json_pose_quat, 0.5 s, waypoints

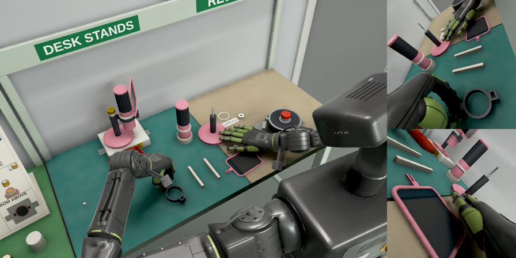R 421 20 764, 31 15 -94, 73 60 34, 30, tips 56 104 75, 27 143 97, 4 155 100, -17 145 98, -40 122 85. L 373 325 833, 1 0 -100, -60 80 0, 16, tips 14 -29 124, 25 -60 126, 6 -61 125, -10 -40 59, -21 -40 54. Base. Camera -218 433 1647, 67 -24 -71, -38 -92 -4
{"right": {"position": [0.421, 0.020, 0.764], "rotation": [0.110, 0.427, 0.886, 0.140], "gripper": 0.030, "thumb": [0.056, 0.104, 0.075], "index": [0.027, 0.143, 0.097], "middle": [0.004, 0.155, 0.100], "ring": [-0.017, 0.145, 0.098], "little": [-0.040, 0.122, 0.085]}, "left": {"position": [0.373, 0.325, 0.833], "rotation": [0.003, -0.319, 0.948, 0.001], "gripper": 0.016, "thumb": [0.014, -0.029, 0.124], "index": [0.025, -0.060, 0.126], "middle": [0.006, -0.061, 0.125], "ring": [-0.010, -0.040, 0.059], "little": [-0.021, -0.040, 0.054]}, "base": [0.000, 0.000, 0.000]}

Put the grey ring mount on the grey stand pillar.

{"right": {"position": [0.416, 0.015, 0.742], "rotation": [0.084, 0.429, 0.895, 0.090], "gripper": 0.016, "index": [0.026, 0.131, 0.109], "middle": [0.009, 0.124, 0.124], "little": [-0.039, 0.122, 0.086]}, "left": {"position": [0.379, 0.236, 0.883], "rotation": [0.005, -0.448, 0.894, 0.000], "gripper": 0.001, "thumb": [0.018, -0.045, 0.120], "index": [0.022, -0.049, 0.123], "middle": [0.006, -0.055, 0.123], "ring": [-0.011, -0.042, 0.056], "little": [-0.021, -0.041, 0.052]}}
